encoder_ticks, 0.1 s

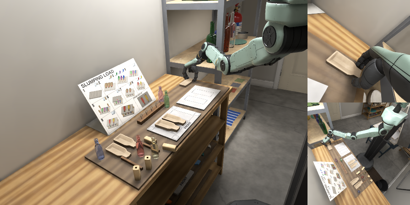R joints 52 53 43 25 -67 -46, 624 -570 32, 0 0 -100, 98 -19 0, 46, tips 19 24 149, 30 88 150, 8 89 150, -14 49 79. Torso joints 628. Base. Camera 80 786 697, 47 -72 -50, -86 -50 -10
2644,2646,2534,2330,1282,1530,46,19,24,149,30,88,150,8,89,150,-14,49,79,628,0,0,2048

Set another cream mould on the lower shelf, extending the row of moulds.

2644,2647,2532,2330,1282,1529,45,19,26,149,30,86,150,8,87,150,-14,48,79,628,0,0,2048
